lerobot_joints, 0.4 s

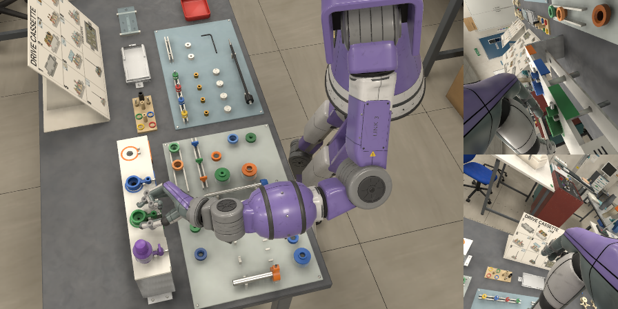R joints 120 24 -78 123 -100 102 -84, 356 3 479, 0 0 -100, 100 0 0, 96, tips 15 -12 123, 21 106 124, 4 106 125, -13 107 122. L joints -5 35 21 90 100 -40 -146, 445 442 148, 87 31 -38, -33 94 2, 24, tips 15 -19 125, 15 -74 126, 6 -43 74, -10 -41 65. Torso joints 532. Base. Camera 191 944 1141, 6 -57 -82, -99 -11 0
{"right_j1.pos": 119.6, "right_j2.pos": 24.4, "right_j3.pos": -77.9, "right_j4.pos": 123.1, "right_j5.pos": -99.9, "right_j6.pos": 102.4, "right_j7.pos": -84.1, "right_grip.pos": 100, "right_thumb_x.pos": 14.9, "right_thumb_y.pos": -12.1, "right_thumb_z.pos": 123.1, "right_index_x.pos": 21.1, "right_index_y.pos": 105.6, "right_index_z.pos": 124.2, "right_middle_x.pos": 3.9, "right_middle_y.pos": 106.3, "right_middle_z.pos": 125.3, "right_ring_x.pos": -12.5, "right_ring_y.pos": 106.7, "right_ring_z.pos": 121.6, "left_j1.pos": -4.7, "left_j2.pos": 34.8, "left_j3.pos": 20.8, "left_j4.pos": 89.6, "left_j5.pos": 99.9, "left_j6.pos": -39.7, "left_j7.pos": -146.5, "left_grip.pos": 25, "left_thumb_x.pos": 14.7, "left_thumb_y.pos": -19.5, "left_thumb_z.pos": 124.9, "left_index_x.pos": 15.2, "left_index_y.pos": -73.9, "left_index_z.pos": 125.7, "left_middle_x.pos": 6.5, "left_middle_y.pos": -43.2, "left_middle_z.pos": 73.6, "left_ring_x.pos": -9.7, "left_ring_y.pos": -40.7, "left_ring_z.pos": 65.3, "t1.pos": 532.4, "forward.pos": 0.0, "left.pos": 0.0, "turn_left.pos": 0.0}

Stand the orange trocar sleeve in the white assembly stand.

{"right_j1.pos": 119.6, "right_j2.pos": 24.5, "right_j3.pos": -77.9, "right_j4.pos": 123.1, "right_j5.pos": -99.9, "right_j6.pos": 102.3, "right_j7.pos": -84.1, "right_grip.pos": 100, "right_thumb_x.pos": 14.9, "right_thumb_y.pos": -12.0, "right_thumb_z.pos": 123.1, "right_index_x.pos": 21.1, "right_index_y.pos": 105.6, "right_index_z.pos": 124.3, "right_middle_x.pos": 3.9, "right_middle_y.pos": 106.3, "right_middle_z.pos": 125.3, "right_ring_x.pos": -12.6, "right_ring_y.pos": 106.7, "right_ring_z.pos": 121.6, "left_j1.pos": -20.0, "left_j2.pos": 43.6, "left_j3.pos": 26.8, "left_j4.pos": 100.9, "left_j5.pos": 96.3, "left_j6.pos": -37.3, "left_j7.pos": -103.0, "left_grip.pos": 25, "left_thumb_x.pos": 14.8, "left_thumb_y.pos": -19.6, "left_thumb_z.pos": 124.9, "left_index_x.pos": 15.2, "left_index_y.pos": -74.0, "left_index_z.pos": 125.7, "left_middle_x.pos": 6.5, "left_middle_y.pos": -43.5, "left_middle_z.pos": 73.0, "left_ring_x.pos": -9.8, "left_ring_y.pos": -39.9, "left_ring_z.pos": 65.9, "t1.pos": 532.4, "forward.pos": -0.1, "left.pos": 0.0, "turn_left.pos": 0.0}
